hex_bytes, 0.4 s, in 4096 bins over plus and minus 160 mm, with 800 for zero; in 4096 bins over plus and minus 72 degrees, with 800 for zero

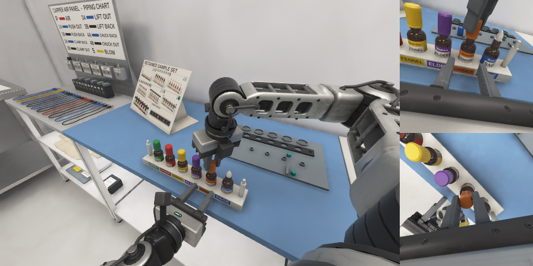R 34 317 328, -8 98 16, 89 0 46, 22. L 4 376 278, 50 17 85, 86 0 -51, 42. Base. Camera 421, 0 55 84, 100 0 0

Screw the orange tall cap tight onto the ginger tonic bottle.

7FC8007FC80A7F27E4AFF8288078E48008008009F2800800800
